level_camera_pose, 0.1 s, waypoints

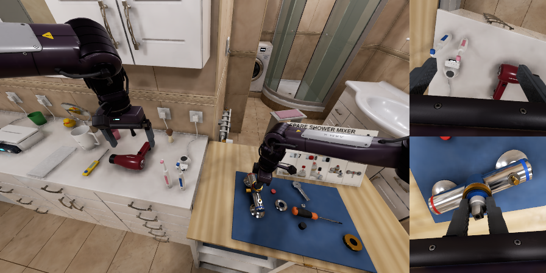R 243 606 369, 0 100 0, -31 0 -95, 22. L -227 332 344, 0 100 0, -100 0 0, 110. Base. Camera 733, 0 66 75, 100 0 0
R561652342500600500469500405022 L443583336500600500400500500110 B500500500

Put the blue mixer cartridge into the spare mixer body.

R561652342500600500469500405000 B500501500
